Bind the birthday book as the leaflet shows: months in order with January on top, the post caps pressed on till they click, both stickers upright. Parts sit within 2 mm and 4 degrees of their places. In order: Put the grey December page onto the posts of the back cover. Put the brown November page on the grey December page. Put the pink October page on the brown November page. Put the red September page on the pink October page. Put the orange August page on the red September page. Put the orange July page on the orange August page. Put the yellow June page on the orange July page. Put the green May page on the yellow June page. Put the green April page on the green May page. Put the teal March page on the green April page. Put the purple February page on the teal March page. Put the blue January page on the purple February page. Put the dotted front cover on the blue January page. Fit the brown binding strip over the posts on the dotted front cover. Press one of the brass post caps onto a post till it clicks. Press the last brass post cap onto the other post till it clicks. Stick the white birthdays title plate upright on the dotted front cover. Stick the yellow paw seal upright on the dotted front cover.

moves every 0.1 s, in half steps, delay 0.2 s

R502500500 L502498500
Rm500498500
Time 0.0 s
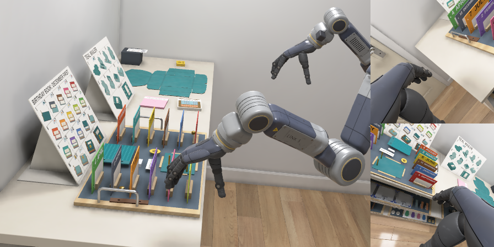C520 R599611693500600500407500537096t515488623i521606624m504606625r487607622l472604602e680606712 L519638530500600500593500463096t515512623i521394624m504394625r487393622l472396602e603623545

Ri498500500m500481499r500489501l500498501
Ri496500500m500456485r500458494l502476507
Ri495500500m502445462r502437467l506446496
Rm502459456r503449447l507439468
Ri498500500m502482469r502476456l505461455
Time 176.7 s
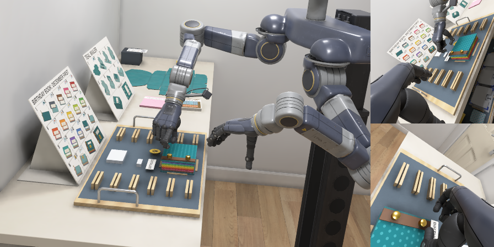C520 R501666656500600500468500405019t517523606i517570608m506543574r490540566l479539559e515592755 L544639586482597518570526433096t515512623i521394624m504394625r487393622l472396602e633636572

Rt500498504i499504506
Rt501489513i498514514
R502498502t500477518i498527516
Rt499470512i500529508
Rt498476504
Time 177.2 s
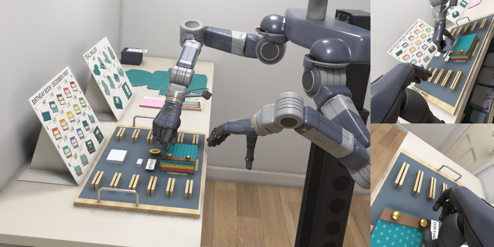C520 R501666656500600500468500405030t518517615i515581619m506543574r490540566l479539559e515592755 L544639586482597518570526433096t515512623i521394624m504394625r487393622l472396602e633636572

Rt498487499i501508499
Rt498495499
hold
hold
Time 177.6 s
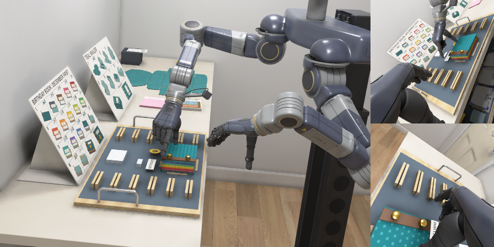C520 R501666656500600500468500405070t516489623i516606624m506543574r490540566l479539559e515592755 L544639586482597518570526433096t515512623i521394624m504394625r487393622l472396602e633636572

R498492504496510498500t500509501i499490502
R494486506492520494500t500511501i499483502
R492488508490522491500t500513501i500484501
R491494510488522491500t500512500i500489500
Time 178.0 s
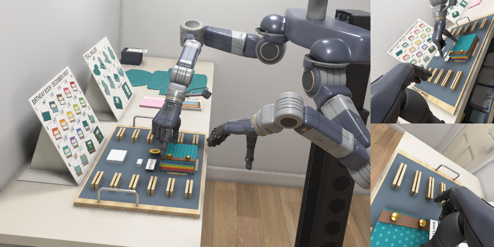C520 R500665656501600498463499407064t515493624i515600625m506543574r490540566l479539559e515592756 L544639586482597518570526433096t515512623i521394624m504394625r487393622l472396602e633636572

R489494509490522491500t500512500i500489500
R487494509490522491500t500512500i500488500e505500512
R487494511490522491500t500512500i500489500e505500512
R487492511490522491500t500511500i500488500e507508516
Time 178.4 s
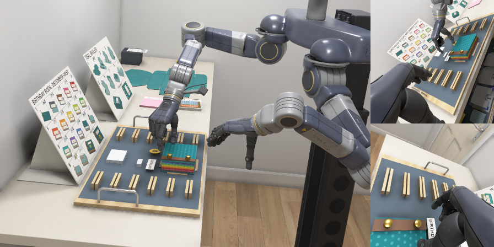C520 R498663657507599490448495415040t515508624i515582626m506543574r490540566l479539559e517594760 L544639586482597518570526433096t515512623i521394624m504394625r487393622l472396602e633636572

R487492511490522491500t500509500i500487500
R487494509490522491500t500509500i500488500
R487492509490522491500t500510500i500493500
R487496511490522491500t500502500i500497499
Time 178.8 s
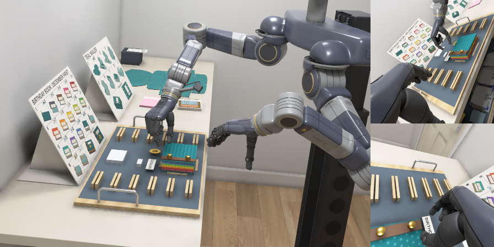C520 R495662659512597480432493427017t515522625i515565626m506543574r490540566l479539559e518596764 L544639586482597518570526433096t515512623i521394624m504394625r487393622l472396602e633636571

R487498509490522491500t501507498i502490497m500500499r500500499l500500499
R490500507490522491500t500503500i500499500m500501500r499500500l500499500
R490502507490522491500t500505499i500497499m500500499r500500499
R490506507490522491500t501511497i501491497m500500497r500500497l501500498
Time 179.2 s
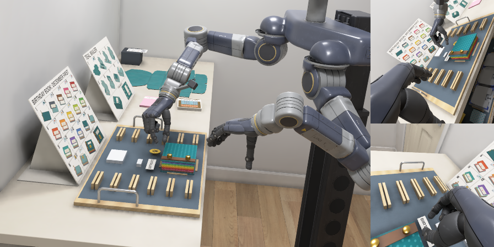C520 R492661660514595472422493438007t515529624i516558624m506543574r490540566l478539559e520599767 L544639586482597518570526433096t515512623i521394624m504394625r487393622l472396602e633636571

R490508507490522491500t500501501i500503501m500500501r500500501l501500500e506524504
R490512507490522493500t500502500i500500501m500500501r500500501e506526502
R490520505492522494500t499496502i499508502
R492526504490522491500l500500501
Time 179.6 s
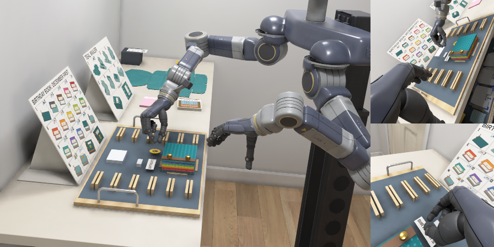C520 R489663661515591462412495453000t516535623i516556624m506544573r490540565l479539558e521604769 L544639586482597518570526433096t515512623i521394624m504394625r487393622l472396602e633636571

R494530504490522493500
R494534504490524493500t500499500
R496540502490522493500
R498542500492520496500
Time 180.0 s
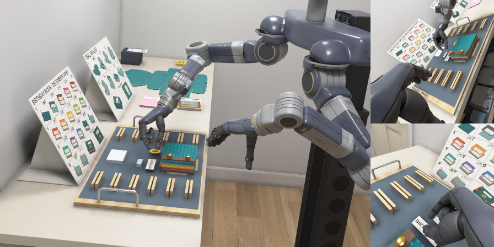C520 R487670661512587453404498471005t515532624i516561625m506544574r490540566l479539560e525617769 L544639586482597518570526433096t515512623i521394624m504394625r487393622l472396602e633636571

R500538500494518498500e519548491
R500530500494514498500
R500516502
R502504502
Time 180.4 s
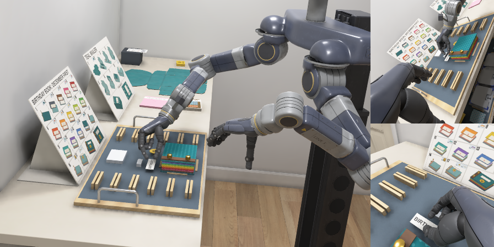C520 R486677660509584447401500483006t515532624i516561625m506544574r490540566l479539560e528626768 L544639586482597518570526433096t515512623i521394624m504394625r487393622l472396602e633636571

hold
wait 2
R502504500500502500500
R502508498
R502506498
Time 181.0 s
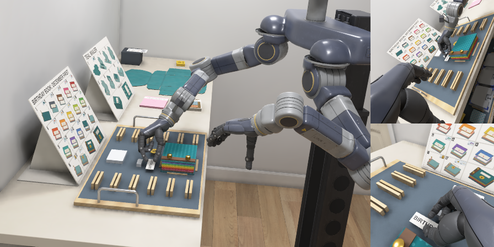C520 R486679660508584446401500485006t515532624i516561625m506544574r490540566l479539560e529629768 L544639586482597518570526433096t515512623i521394624m504394625r487393622l472396602e633636571

hold
hold
Rt500504500i500497500
Rt500505500
Rt500505500i500496500
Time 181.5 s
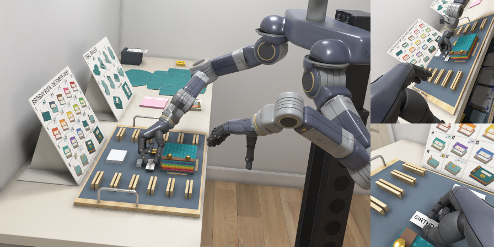C520 R486680660508584446401500486006t515532624i516561625m506544574r490540566l479539560e530630767 L544639586482597518570526433096t515512623i521394624m504394625r487393622l472396602e633636571

Rt500500499i500496501
Rt500502499i499500500
Rt500504499i500499499m500500499r500500499l500500499
Rm500500498r500500498l500501498
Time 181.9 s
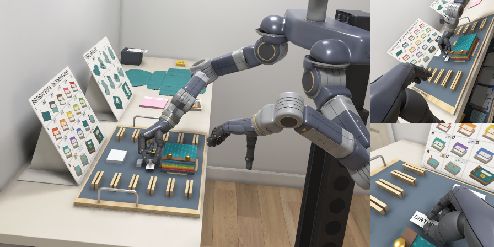C520 R486680660508584446401500486001t515535624i516557626m506544574r490540566l479539560e530630767 L544639586482597518570526433096t515512623i521394624m504394625r487393622l472396602e633636571

Rm500500497r500500497
Rl500501498
Rt500502501i500498501m500500502r500500502l500500502
hold
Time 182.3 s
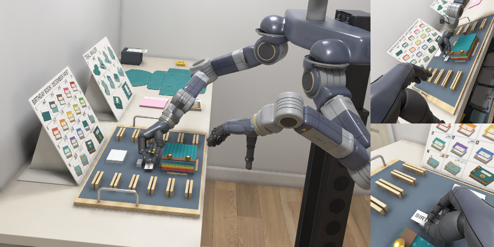C520 R486680660508584446401500486000t515539624i516556625m506544572r490540564l478540558e530630767 L544639586482597518570526433096t515512623i521394624m504394625r487393622l472396602e633636571

Rt500503501i500496501
Rt500501500
Rt500503499i501497499m500500499r500500499l501500499
Rm500500497r500500498l501500498
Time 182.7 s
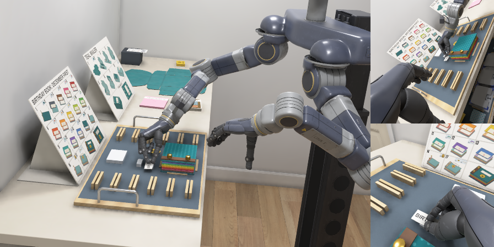C520 R486680660508584446401500486000t515540625i516555626m506544574r490540566l478539560e530630767 L544639586482597518570526433096t515512623i521394624m504394625r487393622l472396602e633636571

Rr500500497
Rl500500498
R500492502m500500499
R500484502t500503499i500497499m500500499
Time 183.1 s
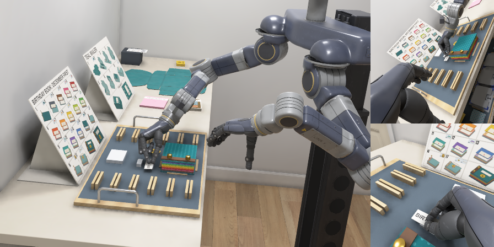C520 R486680660508584446401500486000t515540625i517553626m506544572r490540564l479540558e530630767 L544639586482597518570526433096t515512623i521394624m504394625r487393622l472396602e633636571

R502478502r500501499
R504472504
R508470508500502500500
R506480506
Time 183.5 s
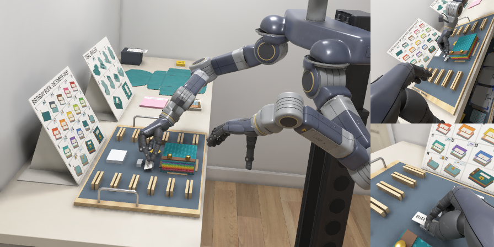C520 R486677660508584446401500486000t515541624i516553625m506544571r490541563l479540557e529628768 L544639586482597518570526433096t515512623i521394624m504394625r487393622l472396602e633636571

R502494504
hold
hold
R500502500500502500500t500501499i500499499
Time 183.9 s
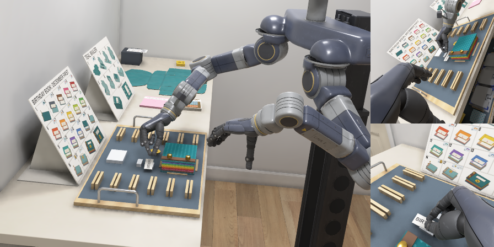C520 R487674661507584446401500487000t515541624i516553625m506544571r490541562l479540557e529628769 L544639586482597518570526433096t515512623i521394624m504394625r487393622l472396602e633636571

R498508500500504500500t500496500i500503500m500500502r500500502l500500501
R496514500500504500500t500492500i499508500m500500503l500500502
R494516500500504500500t500491500i499508500
R496516500500504500500t500494500m500500502r500500502
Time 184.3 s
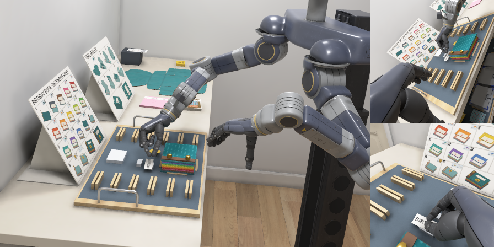C520 R486675661506584446401500488000t515539624i516555625m506544572r490541563l479540557e529629768 L544639586482597518570526433096t515512623i521394624m504394625r487393622l472396602e633636571

R496512500500504502500l500500501
R498510500500504500500r500499501
R498506500498504500500
hold
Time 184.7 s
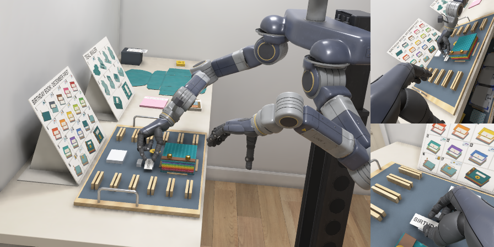C520 R485678660505584446400500491006t515532624i516561625m506544574r490541565l478539559e530632767 L544639586482597518570526433096t515512623i521394624m504394625r487393622l472396602e633636571

hold
hold
R502502502
R502506502502502500500
R500508502
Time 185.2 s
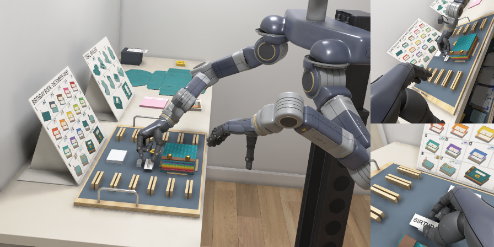C520 R484679660504584445400500493006t515532624i516561625m506544574r490540566l478539559e531633766 L544639586482597518570526433096t515512623i521394624m504394625r487393622l472396602e633636571

hold
R502500500
hold
hold
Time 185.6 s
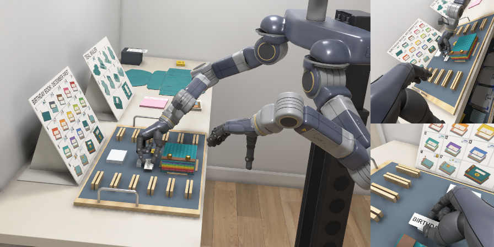C520 R484680660504584446400500494006t515532624i516561625m506544574r490540566l478539559e531634766 L544639586482597518570526433096t515512623i521394624m504394625r487393622l472396602e633636571

hold
R502500502t500504500i500496500
R504500502
Rt500504500
R504500502t500504500i501496500
R504500502t500502499i501498499m500500499l501500499
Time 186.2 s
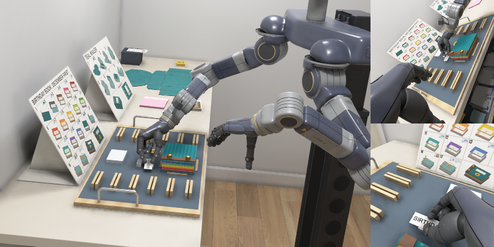C520 R485680660504584446400500494002t515535624i516559625m506544574r490540566l478539559e531634766 L544639586482597518570526433096t515512623i521394624m504394625r487393622l472396602e633636571

R504500502m500500498r500501498l501500498
Ri500497499m500500497
R506500502i500497499r500501498l500500498
Rm500500498
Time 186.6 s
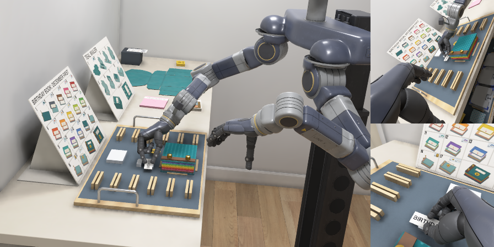C520 R485681660504584446400500494002t516535624i516560625m506544572r490541564l479540558e531634766 L544639586482597518570526433096t515512623i521394624m504394625r487393622l472396602e633636571

R506498500r500500499
R506498500
hold
R506498500
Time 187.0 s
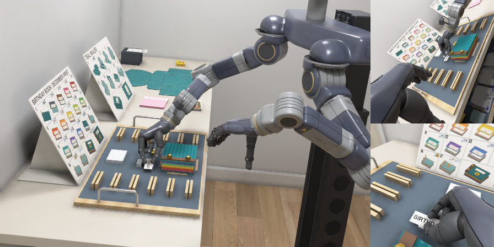C520 R485681660503584446400500494001t516536623i516561626m506544571r490541563l479540557e532635766 L544639586482597518570526433096t515512623i521394624m504394625r487393622l472396602e633636571

hold
R502500502
hold
hold
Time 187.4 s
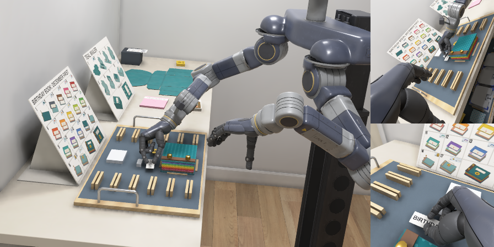C520 R486680660504584446400500494002t515535624i516559625m506544571r490541563l479539557e532635766 L544639586482597518570526433096t515512623i521394624m504394625r487393622l472396602e633636571

hold
hold
hold
R502496502
hold
